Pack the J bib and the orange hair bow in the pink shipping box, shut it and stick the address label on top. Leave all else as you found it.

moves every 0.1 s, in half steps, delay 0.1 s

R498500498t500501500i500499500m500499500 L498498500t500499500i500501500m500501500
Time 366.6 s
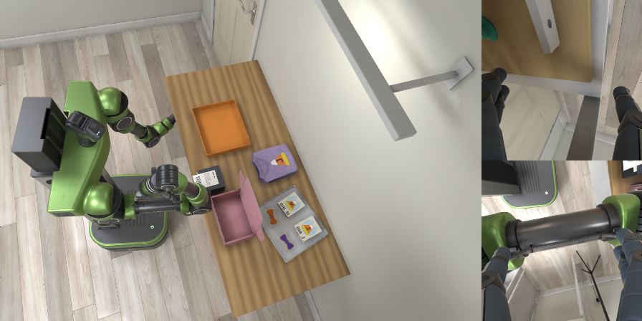C565 R447819351500600500600500508126t500425646i512574647m488574647e492844356 L475963554531588537406533499126t500575645i512426647m488426647e413920474

R494496497499502504500t500509500i500491500m500491500 L498498498500500498500t500491500i500509500m500509500
R491488493498504512500t500512500i500488500m500488500 L494500497501500494500t500488500i500512500m500512500
R485476490496508524500t500511500i500489500m500489500 L493502495504500490500t500489500i500511500m500511500
R482466485492512535500t500504501i500497501m500497501 L489504492504500486500t500489500i500511500m500511500
R480458483491514543500t500517502i500488502m500488502 L487502492507500481500t500489500i500511500m500511500
R479452480491514547500t500505500i500497500m500496500 L483502489508500477500t500489500i500511500m500511500
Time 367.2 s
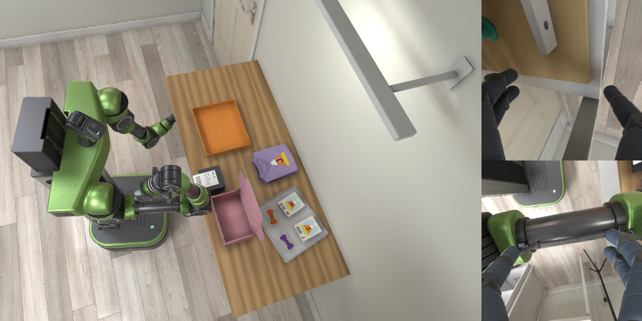C565 R445816350490599498599510504106t500438646i512561647m488561647e492845355 L475963553534586538407537500104t500561646i512440647m488440647e411921472

R481448481490514549500t500516501i500487501m500487501 L480498489508500475500t500489500i500511500m500511500
R483446481490514549500t500494498i500505498m500505498 L478494488508500473500t500489500i500511500m500511500
R485444481490514549500t500492498 L470494487508500477500t500489500i500511500m500511500
R489440482490514549500 L460494484507500483500t500489500i500511500m500511500
R491438482490512549500 L446496481504496488500t500499500i500501500m500501500
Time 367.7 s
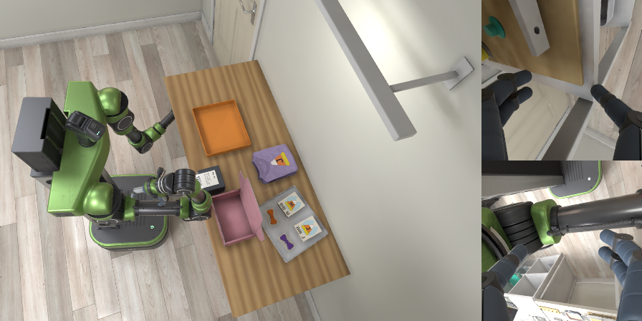C565 R441806347458591494591542493095t500444646i512557647m488556647e492848349 L471963551547578542414551502070t500544646i512457647m488457647e402923465

R495436483490512549500t500498500 L435498478499490492500t500490498i500508499m500508499
R499434484490512549500 L424502480497480491500t500495500i500504500m500504500
R503434482490510551500 L416506481493468491500t500495500i500505500m500505500
R509432481492510551500 L409508484489460490500t500489498i500509499m500509499
R513432482492508551500 L407508489487454490500t500499500i500501500m500501500
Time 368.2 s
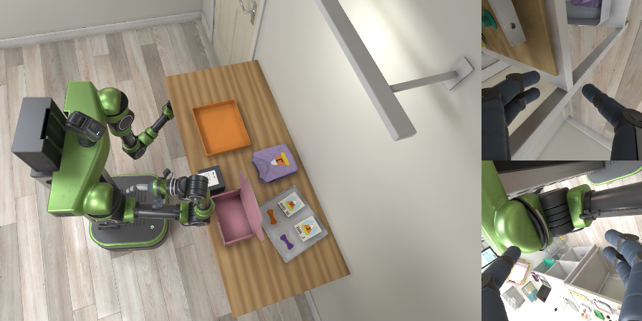C565 R440793344430571493571568482104t500439646i512560647m488560647e491851344 L459963548549574546418557495052t500534645i512466647m488466647e393925456

R517430480492508551500 L408508496487454490500t500502500
R522430479492508551500 L409508502487452490500
R526430478492506551500 L410508508489452490500
R530430476494506552500 L413508515489452490500
R534430475494504552500 L414510519490452488500
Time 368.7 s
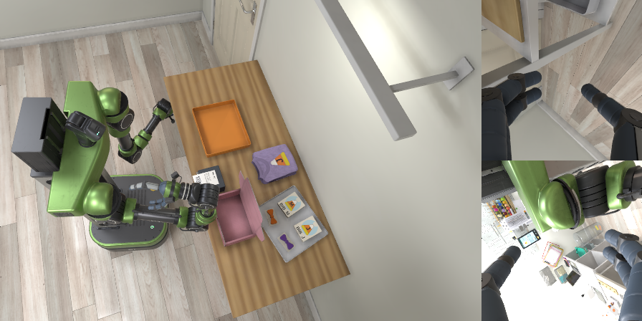C565 R443779340410542495542587474104t500439646i512560647m488560647e490855339 L441965547539575554429561466049t500533645i512467647m488467647e389925449

R541432472494502552500 L416510519488452488500
R547434469496500552500 L416510519488452488500
R552436468496500552500 L418510517487452490500
R556438466498500552500 L418510517487452490500
R561442463498498552500 L419512514487452490500
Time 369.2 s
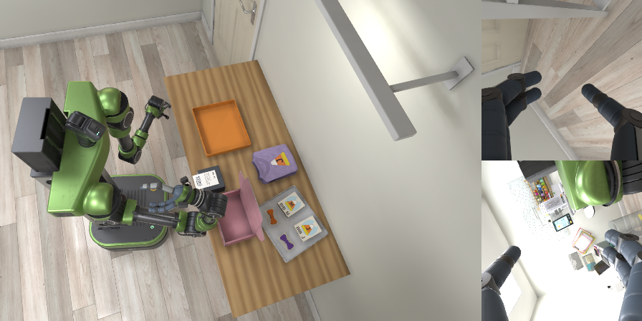C565 R452764335400508495509595470104t500439646i512560647m488560647e488860334 L424967551526577558449562441050t500534645i512467647m488467647e389925448

R563446459498496552500 L422512510487454490500
R567450458500496553500 L424510508489456490500
R572454455502494553500 L432508506491460491500
R577458451502494551500 L441506505491464493500
R581464448504492551500 L453506503493472493500
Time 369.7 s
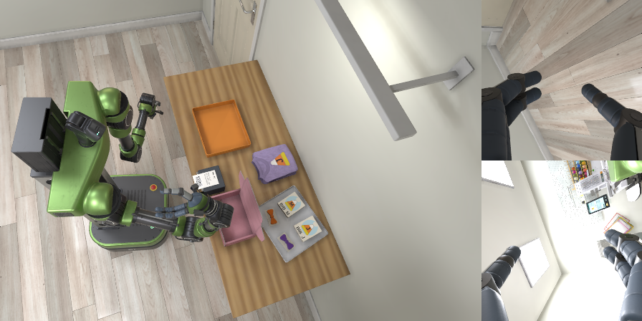C565 R465753327404473494476592469104t500439646i512560647m488560646e486865329 L408969553514580558475560424050t500534645i512467647m488467647e391925450

R583468446506492552500 L463506502495478495500
R586476445508490552500 L474504500496486497500
R588482441508488552500
R589488439510488550500
R591496437511488548500 L498500500500498500500
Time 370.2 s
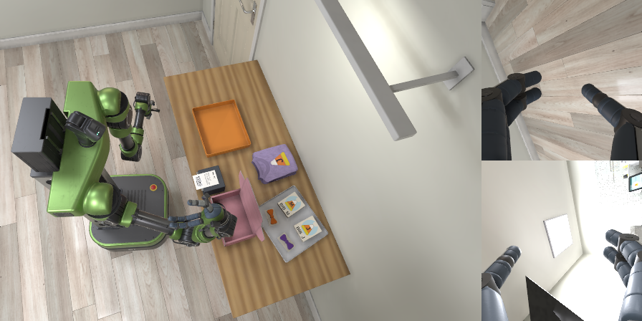C565 R482746316419442487448580470104t500439646i512560647m488560646e483871326 L401970553508582557488557419050t500534645i512467647m488467647e391925451

R591502435513486549500
R593510434515486549500
R592518431517486549500
R592524431517484547500
R592532431519484546500
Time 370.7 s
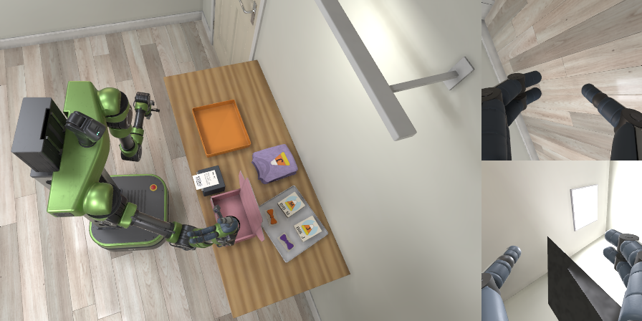C565 R502746303444421475427561470104t500439646i512560647m488560647e479876322 L401970553507582557489557419050t500534645i512467647m488467647e391925451

R590538431519484546500
R588548433521484546500
R585554434523484544500
R583562434523484544500
R581568436526482543500
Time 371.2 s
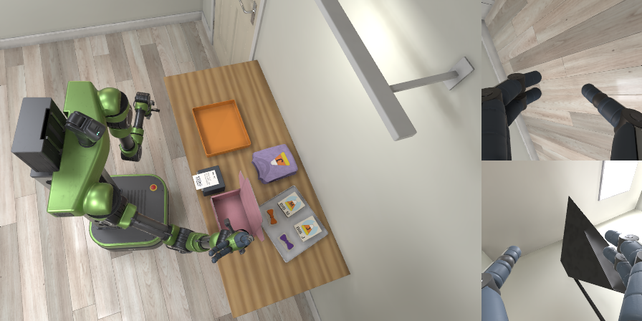C565 R521754290474412460414540468104t500439646i512560647m488560646e475882320 L401970553507582557489557419050t500534645i512467647m488467647e391925451

R577576437526482543500
R572582441528482541500
R570588444528484541500
R567592448530484539500
R562600451530484539500
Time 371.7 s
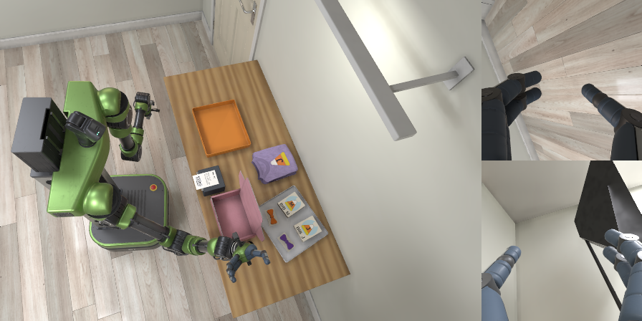C565 R537769277504418443409520463104t500439646i512560647m488560646e470888319 L401970553507582557489557419050t500534645i512467647m488467647e391925451

R557604456532482540500
R555610462533482538500
R550612465533482538500
R545616471533484538500
R540618476533484538500
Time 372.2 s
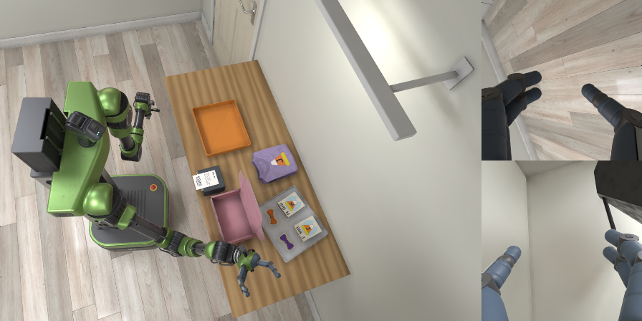C565 R550791268531436430411505455104t500439646i512560647m488560647e465893319 L401970553507582557489557419050t500534645i512467647m488467647e391925451

R535622483535484538500
R532624489535484536500
R527626496535484536500
R522628501535484536500
R515628506535484536500
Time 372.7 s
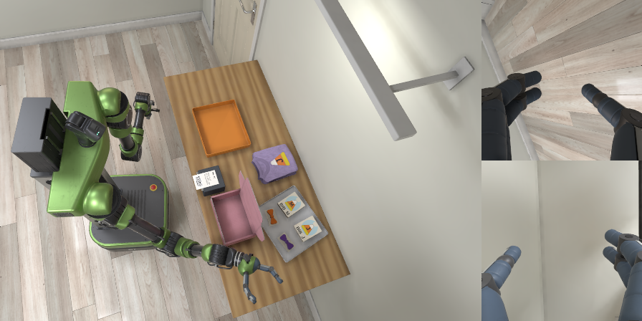C565 R558816265552463423416494446104t500439646i512560647m488560647e460899319 L401970553507582557489557419050t500534645i512467647m488467647e391925451

R510630514535484536500
R507630519535484536500
R502630527535482536500
R497628534535482536500
R492626539533482536500
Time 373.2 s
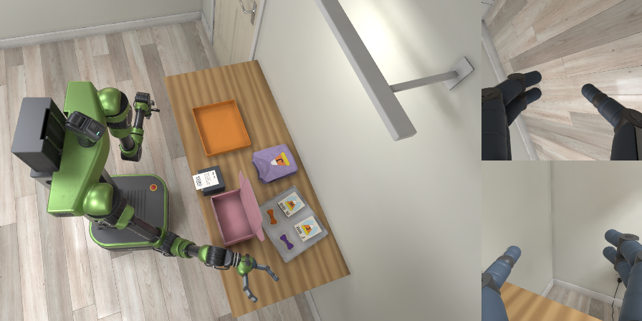C565 R561842267566496425425489435104t500439646i512560647m488560647e455903321 L401970553507582557489557419050t500534645i512467647m488467647e391925451

R487624546533482536500
R484624552533482536500
R481610554531482533500
R480592549526484528500
R484562536517488521500
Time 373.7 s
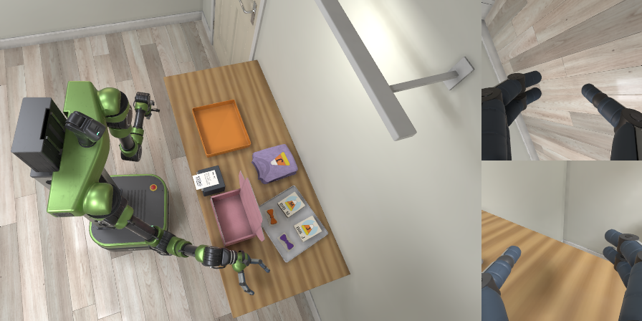C565 R559868277572528436437488424104t500439646i512560647m488560647e449908323 L401970553507582557489557419050t500534645i512467647m488467647e391925451

R489536520510494512500
hold
hold
hold
hold
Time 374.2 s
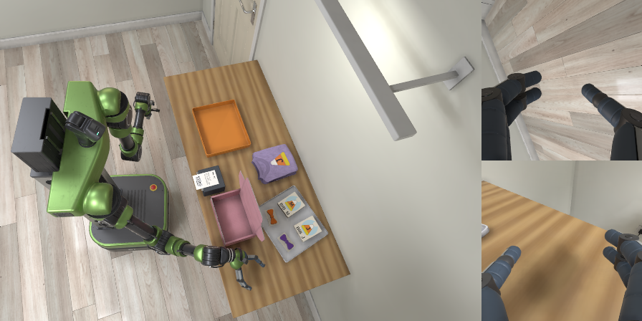C565 R557877281572540442442488420104t500439646i512560647m488560647e447909324 L401970553507582557489557419050t500534645i512467647m488467647e391925451

hold
hold
hold
R498496500
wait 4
R498496500 L498496500
R498492500e500492500 L498492500e500494500
R498484500e500484500 L498484500e500486500
R498476500e500476500 L500478500e500476500
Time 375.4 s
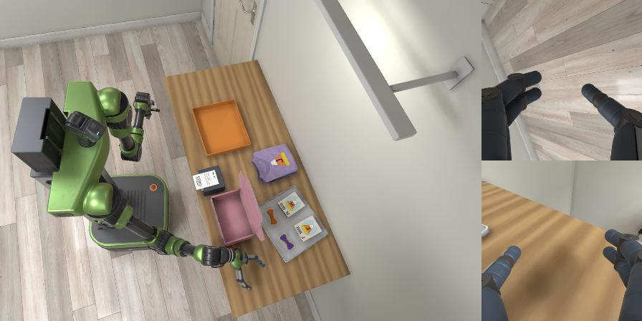C565 R557876281571540442442488420104t500439646i512560647m488560646e447909323 L401970553507582557489557419050t500534645i512467647m488467647e391925451

R498468500e500466500 L500468500e500468500
R498458500e500458500 L500460500e500458500
R498450500e500450500 L498450500e500450500
R498442500e502444498 L498444500e500446500
R498434500e507440497 L498436500e500444502
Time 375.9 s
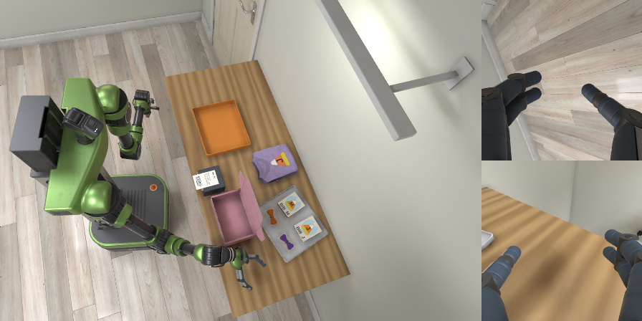C565 R557870281571540442442488420104t500439646i512560647m488560646e447903323 L401964553507582557489557419050t500534645i512467647m488467647e391918451

R498432500e507440497 L498434500e500444502
R498434500e507440497 L500434500e500444502
R498438500e502442498 L500440500e500444502
R498442500e502442500 L500444500e500444502
R498442500e500442500 L498444502e500444500
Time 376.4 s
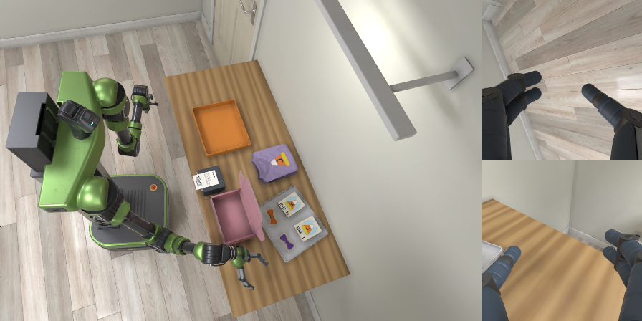C565 R557857281571540442442488420104t500439646i512560647m488560646e448891323 L401951553507582557489557419050t500534645i512467647m488467647e391907451

R498442502e500442500 L498444502e500442500
R498442502e500442500 L498442500e500442500
R498440502e502442500 L498440500e500442500
R498442500e502442500 L500442500e500444500
R498442500e500444500 L500444500e500444500
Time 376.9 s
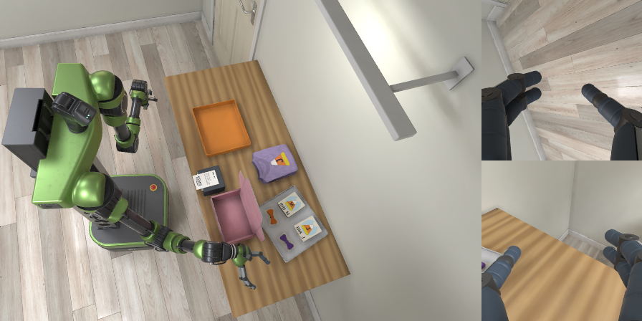C565 R557846281571540442442488420104t500439646i512560647m488560646e448880323 L401940553507582557489557419050t500534645i512467647m488467647e391896451

R498442500e502442498 L500442500e500444500
R498442500e502442500 L498444500e500444500
R498442500e500442500 L498444500e500444500
R498444500e500442500 L498444500e500442500
R498440500e502442500 L498442500e500442500
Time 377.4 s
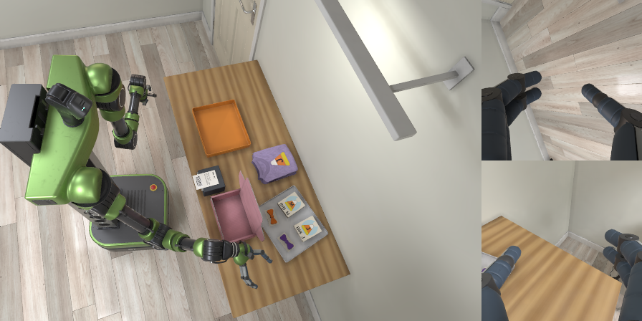C565 R557835281571540442442488420104t500439646i512560647m488560646e448869323 L401929553507582557489557419050t500534645i512467647m488467647e391885451

R498440500e502442500 L498442500e500442500
R498440500e502442500 L498442500e500442500
R498442500e500442500 L498444500e500442500
R498440500e500442500 L500440500e500442500
R498442500e500442500 L500442500e500442500
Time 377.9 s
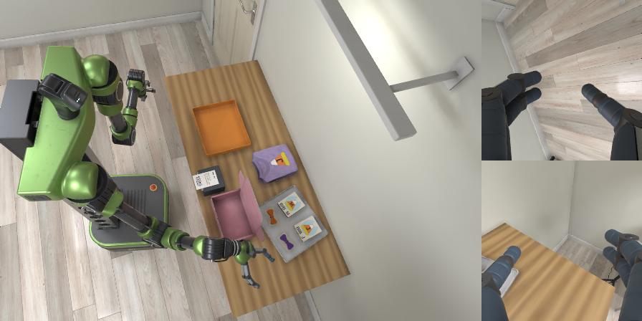C565 R557823281571540442442488420104t500439646i512560647m488560646e448857323 L401917553507582557489557419050t500534645i512467647m488467647e391874451

R498442502e500442500 L500442500e500442500
R498442502e500442500 L498442502e500442500
R498442502e500442500 L498444502e500442500
R498440500e502442500 L498442500e500442500
R498442500e500442500 L498444500e500442500
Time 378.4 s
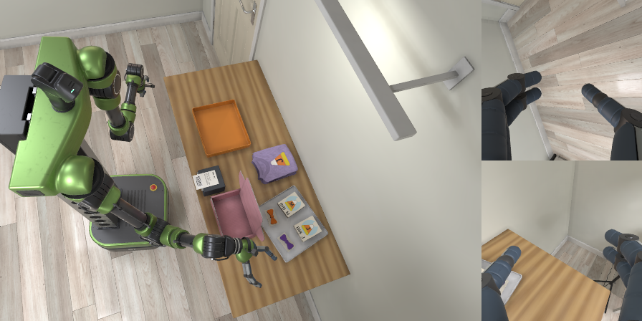C565 R557812281571540442442488420104t500439646i512560647m488560647e448846323 L401906553507582557489557419050t500534645i512467647m488467647e391862451

R498438500e502440498 L498440500e500442500
R496440499e502440498 L498440500e500442500
R496440499e502442498 L498440500e500442500
R496442499e500442500 L498444500e500444500
R498442500e502442500 L498444500e500444500
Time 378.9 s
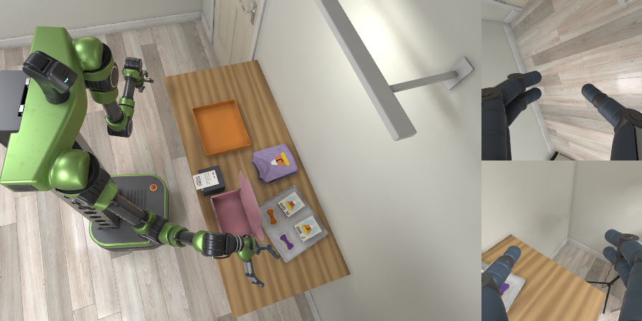C565 R557801281571540442442488420104t500439646i512560647m488560646e448835323 L401895553507582557489557419050t500534645i512467647m488467647e391851451

R498444500e500444500 L498446500e500444500
R498442500e502442500 L498444500e500444500
R498442500e502442500 L500444500e500444500
R498442500e500442500 L500444500e500444500
R498442502e500442500 L500444500e500444500
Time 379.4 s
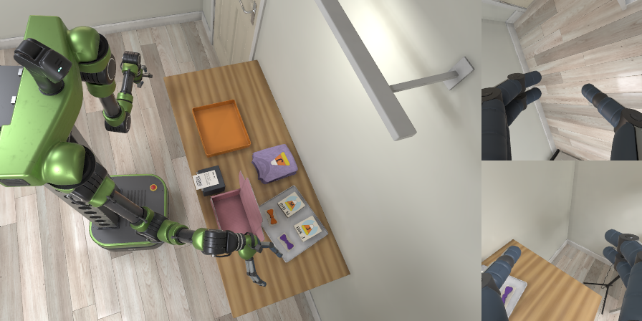C565 R557790281571540442442488420104t500439646i512560647m488560647e448824323 L401884553507582557489557419050t500534645i512467647m488467647e391840451

R498446502e500444500 L498446502e500444500
R498450502e498446502 L498450502e500444500
R498456500e493450503 L498458500e500446500
R498464500e496458501 L498466500e500456498
R496474499e498470502 L498476500e500468498
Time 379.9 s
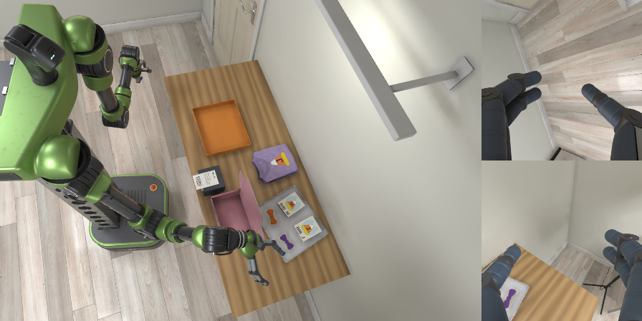C565 R557780281571540442442488420104t500439646i512560647m488560647e448813323 L401874553507582557489557419050t500534645i512467647m488467647e391829451

R496484499 L498484500
hold
hold
hold
hold
